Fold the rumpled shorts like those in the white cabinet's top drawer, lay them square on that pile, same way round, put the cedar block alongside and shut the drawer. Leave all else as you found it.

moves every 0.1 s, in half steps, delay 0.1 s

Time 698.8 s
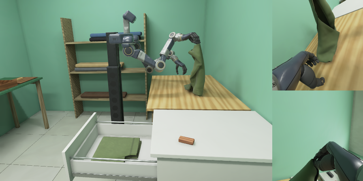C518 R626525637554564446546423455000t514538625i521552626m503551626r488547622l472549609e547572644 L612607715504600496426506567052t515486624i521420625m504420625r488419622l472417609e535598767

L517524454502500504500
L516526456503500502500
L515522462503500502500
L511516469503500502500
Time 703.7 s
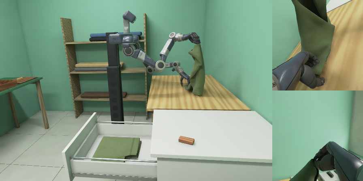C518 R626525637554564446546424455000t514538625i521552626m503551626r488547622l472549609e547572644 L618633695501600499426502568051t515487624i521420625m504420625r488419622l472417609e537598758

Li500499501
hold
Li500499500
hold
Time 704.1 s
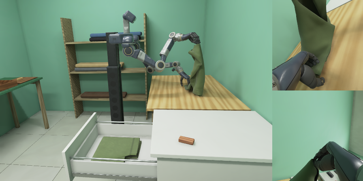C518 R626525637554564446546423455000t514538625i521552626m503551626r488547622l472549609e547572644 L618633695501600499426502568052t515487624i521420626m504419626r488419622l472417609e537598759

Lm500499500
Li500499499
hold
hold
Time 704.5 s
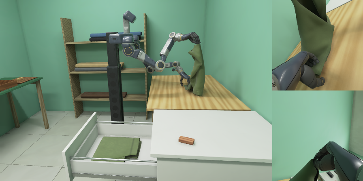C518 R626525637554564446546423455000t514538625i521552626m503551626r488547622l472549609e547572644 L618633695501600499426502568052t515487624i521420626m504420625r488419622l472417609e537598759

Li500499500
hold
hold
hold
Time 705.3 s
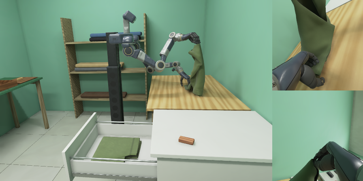C518 R626525637554564446546424455000t514538625i521552626m503551626r488547622l472549609e547572644 L618633695501600499426501568052t515487624i521419625m504420625r488419622l472417609e537598758

hold
Li500500501
Lm501499500
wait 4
L497502501501500503500t500495500i500506499m499504500r500505500l500506500
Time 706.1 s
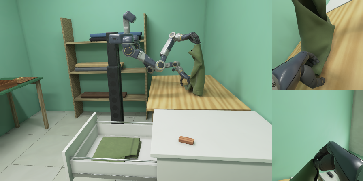C518 R626525637554564446546424455000t514538625i521552626m503551626r488547622l472549609e547572644 L618633695501600499426502568052t515487624i521420626m505419625r488419622l472417609e537598759

Lm499505500
Lt500495500r500505500l500506500
Lt500496500i500505500m500505500r500506500l500506500
Lt500496500m500505500r500506500l500506500
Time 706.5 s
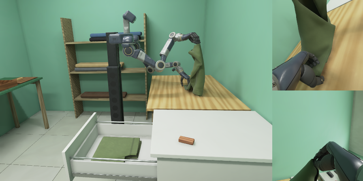C518 R626525637554564446546424455000t514538625i521552626m503551626r488547622l472549609e547572644 L618633695500600499426501568043t515482624i521425625m504424625r488424622l472424609e538597758

Lt500496500i500504500r500506500l500506500
Lt500496500i500505500m500504500r500506500l500505500
Lt500496500m500504500r500506500l500505500
Lt500496500i500504500m500504500r500506500l500505500
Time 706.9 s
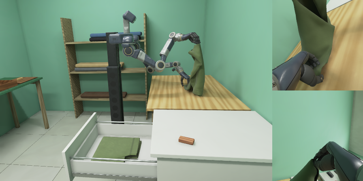C518 R626525637554564446546424455000t514538625i521552626m503551626r488547622l472549609e547572644 L618633695500600499426501568032t515477624i521430625m504430625r488433622l472432609e538597758

Lt500496500i500505500m500504500r500506499l500505500
Lt500495500m500504500r500506499l500505500
Lt500495500i500505500m500504500r500506500l501505500
Lt500495500i500505500m500504500l501505500
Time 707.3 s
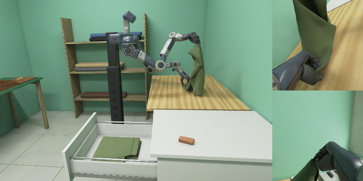C518 R626525637554564446546424455000t514538625i521552626m503551626r488547622l472549609e547572644 L618633695500600499426501568024t515472625i521434625m504434625r488439621l472437609e538597758

Lt500495500i500505500m500504500r500505500l500505500
Lt500495500i500505500m500504500r500506500l500505500
L496502502t500495500i500505500m500504501r500506500l500505500
Lt500495500i500505500m500504501r500505500l500505500
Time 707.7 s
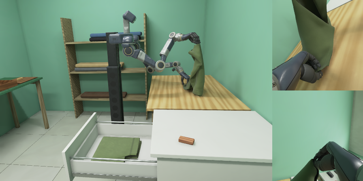C518 R626525637554564446546424455000t514538625i521552626m503551626r488547622l472549609e547572644 L618633695500600499426501568011t515466625i521440626m504439625r488446622l472444609e538597758

Lt500495500i500506500m500505500r500506500l500505500
Lt499495500i500506500m500506500r500505500l500505500
Lt499495500i500506500m500505500
Lt500494500i500507499m500505500
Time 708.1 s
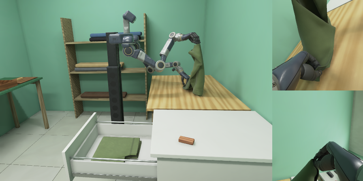C518 R626525637554564446546424455000t514538625i521552626m503551626r488547622l472549609e547572644 L618633695500600499426501568000t515461625i521446626m504445626r488452622l472450609e538597758

L496502502t500493499i500507498m500506499
Lt500493499i500504499m500506500
L497502501t500497499m500506500
Lt500491497i499506498m500502498
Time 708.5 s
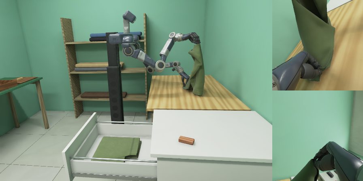C518 R626525637554564446546424455000t514538625i521552626m503551626r488547622l472549609e547572644 L618633695500600499426501568000t515461626i522447626m504449627r488453622l472451609e538597758

Lt502478492i498513495m501505496
L496502502t503466486i498518492m501508495
Lt504463483i498520491m501510495
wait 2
L497502501
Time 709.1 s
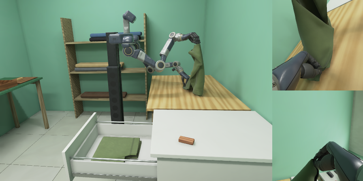C518 R626525637554564446546424455000t514538625i521552626m503551626r488547622l472549609e547572644 L618633695500600499426501568000t515459625i522447626m504448626r488453622l472451609e538597758

hold
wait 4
L497504501
hold
L497502501
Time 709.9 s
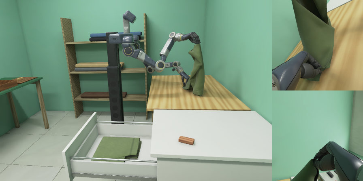C518 R626525637554564446546424455000t514538625i521552626m503551626r488547622l472549609e547572644 L618633695500600499426501568000t515459625i522448626m504448626r488453622l472451609e538597758

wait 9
L497492501
L497486501
L497476501
L497466501
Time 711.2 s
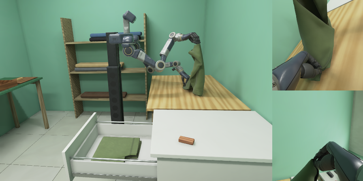C518 R626525637554564446546424455000t514538625i521552626m503551626r488547622l472549609e547572644 L618632695500600499426500568000t515458625i522447626m504448626r488453622l472451609e538597758

L497458501
L497452501
L497450501499500497500
L499450502496500495500
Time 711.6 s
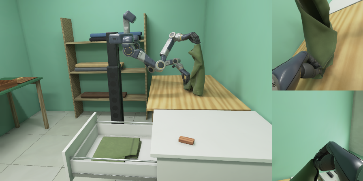C518 R626525637554564446546423455000t514538625i521552626m503551626r488547622l472549609e547572644 L618622695500600499426501568000t515458625i522448626m504448626r488453622l472451609e541595758

L502452504494500494500
L503452506494500494500
L507452508494500494500
L508452509495500493500
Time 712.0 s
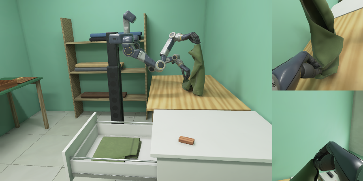C518 R626525637554564446546424455000t514538625i521552626m503551626r488547622l472549609e547572644 L619612696505600495427507568000t515458625i522448626m504448626r488453622l472451609e542594759

L510452510495500493500
L511454513492500493500
L514454515492500493500
L516454516495502493500
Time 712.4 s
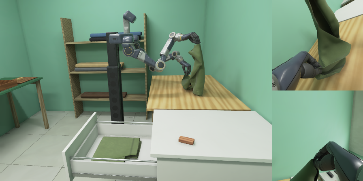C518 R626525637554564446546424455000t514538625i521552626m503551626r488547622l472549609e547572644 L622602699510599490427514567000t515458625i522448626m504448626r488453622l472451609e544592761

L514460515495502493500
L513468514496500495500
L510476510498500496500
L506484506498500496500
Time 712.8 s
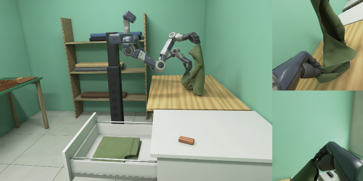C518 R626525637554564446546424455000t514538625i521552626m503551626r488547622l472549609e547572644 L626594701514598487428519567000t515458625i522448626m504448626r488453622l472451609e546591762

L502490504
hold
hold
hold
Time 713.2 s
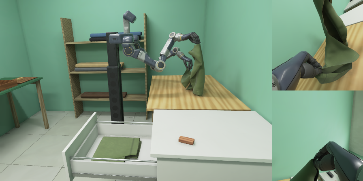C518 R626525637554564446546424455000t514538625i521552626m503551626r488547622l472549609e547572644 L627592702515598486429521567000t515458625i522448626m504448626r488453622l472451609e547590762

hold
hold
hold
hold
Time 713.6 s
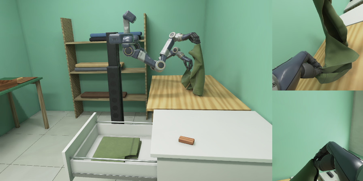C518 R626525637554564446546424455000t514538625i521552626m503551626r488547622l472549609e547572644 L627592702515598486429521567000t515458625i522448626m504448626r488453622l472451609e547590762

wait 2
R494496499 L499492502
R493494496500498500500 L501486503498498499500
R491494495 L504478505497498498500
R488494493502498501500 L506472506498498496500
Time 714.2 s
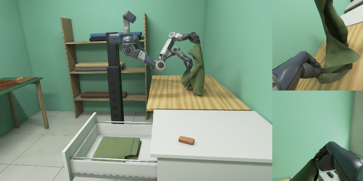C518 R626524636555565447546424455000t515538625i521552626m503551626r488547622l472549609e547572644 L628590703516598485428522566000t515458625i522448626m504448626r488453622l472451609e547589762

R484492491502496501500 L507466508496498495500
R484488488502496501500 L508460509494498494500
R484486488502494501500 L512450511495498493500
R482486487501494503500 L514446512495498493500
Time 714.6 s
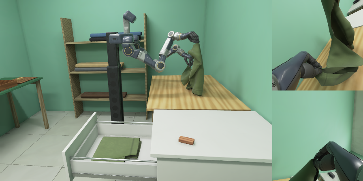C518 R623522634556566450549425456000t515538625i521552626m503551626r488547622l472549609e547573642 L630581704520596482428527564000t515458625i522448626m504448626r488453622l472451609e550587762

R478486485501494503500 L514444512493498492500
R478486485502494501500 L514444512493498492500e517476510
R480486486502494501500 L514444512493498492500
R480486486502494504500 L515446513492498493500
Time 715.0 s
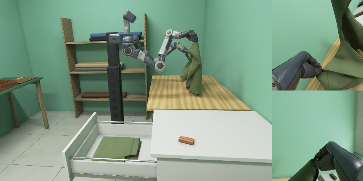C518 R619520631557567453552426457000t515538625i521552626m503551626r488547622l472549609e546572640 L634569707527594478429534561000t515458625i522448626m504448626r488453622l472451609e553582764

R480484486502494504500 L514444512492498493500
R480484486502494501500 L514444512493498492500
R479484488502494501500 L514444512493498492500
R479484488502494501500 L514444512493496492500
